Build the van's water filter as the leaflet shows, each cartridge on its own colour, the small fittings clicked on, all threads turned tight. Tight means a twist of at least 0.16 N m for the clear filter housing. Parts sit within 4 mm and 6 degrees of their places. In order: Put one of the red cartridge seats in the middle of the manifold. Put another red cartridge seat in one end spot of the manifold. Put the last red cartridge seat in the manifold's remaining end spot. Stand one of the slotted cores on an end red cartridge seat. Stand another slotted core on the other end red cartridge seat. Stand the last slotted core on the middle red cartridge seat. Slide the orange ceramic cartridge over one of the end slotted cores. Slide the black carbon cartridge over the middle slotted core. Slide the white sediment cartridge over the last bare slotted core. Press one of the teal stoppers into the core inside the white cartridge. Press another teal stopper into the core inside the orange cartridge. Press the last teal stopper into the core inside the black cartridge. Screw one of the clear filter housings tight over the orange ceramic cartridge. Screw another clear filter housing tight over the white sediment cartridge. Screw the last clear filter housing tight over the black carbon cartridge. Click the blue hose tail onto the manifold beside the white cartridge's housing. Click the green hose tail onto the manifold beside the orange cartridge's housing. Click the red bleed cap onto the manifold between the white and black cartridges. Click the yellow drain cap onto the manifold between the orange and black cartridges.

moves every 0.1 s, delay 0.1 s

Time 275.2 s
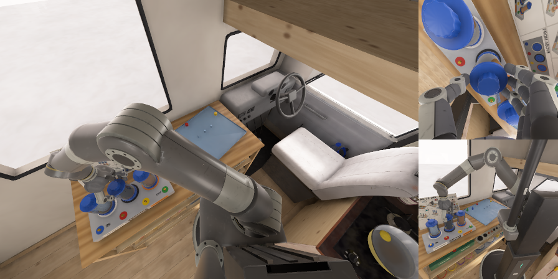C557 R382675294500600500512500599078t500449676i530541678m500551678r470541678e466554285

R500500501500549500500
R500500501501549500500e498499488
R501500501501548500500
R501500501500543500500
R500500501500537500500
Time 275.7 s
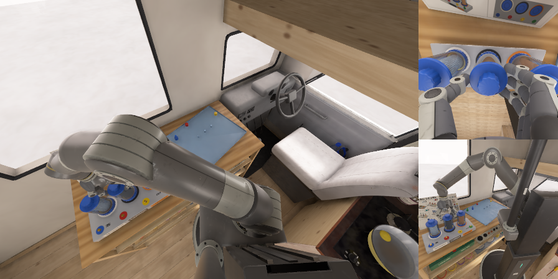C557 R382675294500600500583500556078t500449676i530541678m500551678r470541678e464553278

R501500501500526500500
R501499501500516500500
R501500501500508500500
hold
hold
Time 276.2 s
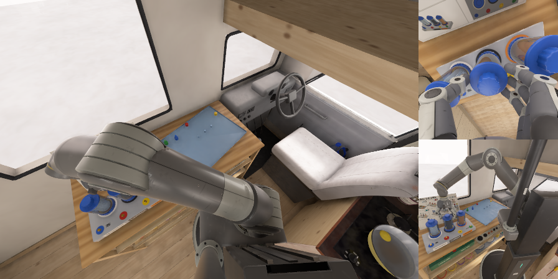C557 R382675294500600500599500514078t500449676i530541678m500551678r470541678e463553274

Rt500510499i500498500m500493500r500498500
R501499501500496500500t500503500i500499500m500497500r500499500
R501499501500490500500t500499500i500501500m500501500r500501500
R501500501500483500500t500498500i500502500m500502500r500502500
R500500500500472500500t500497500i500504500m500503500r500504500
R500500500500462500500t500496500i500505500m500504500r500505500
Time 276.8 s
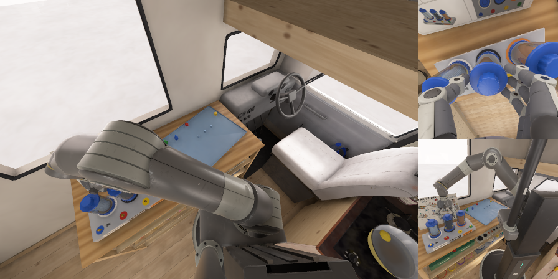C557 R382675294500600500597500524081t500448676i530542678m500552678r470542678e464553275

R501500500500455500500t500490500i500514500m500508500r500515500
R501500500500452500500t500493500m500505500r500513500
R500499499500451500500t500496500m500502500
R500500499500450500500i500504500m500499500
R500500500500451500500t500501500r500501500
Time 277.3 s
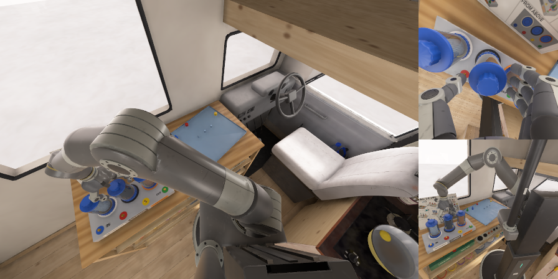C557 R382675294500600500542500591096t500439676i530556678m500559678r470557678e465553282

R501500500500451500500
R501500500500451500500
R500500500500450500500
R500500500500450500500
R500500500500451499500
